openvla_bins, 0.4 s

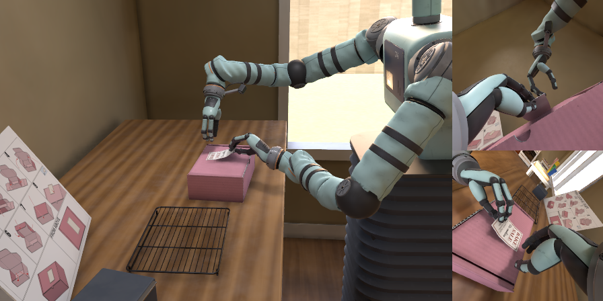R -41 -44 1367, 2 93 37, -35 36 -86, 25, tips 13 21 104, 18 58 105, 3 58 105. L 24 -5 1313, -77 22 60, 46 84 28, 0, tips 13 -35 104, 18 -44 105, 3 -44 104. Base. Camera 1378, -3 -93 -37

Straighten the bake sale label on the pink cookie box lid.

129 152 98 130 126 133 78 128 128 128 128 128 128 128 128 128 127 128 128 128 135 131 0 128 128 128 128 128 128 128 128 128 128 128 128
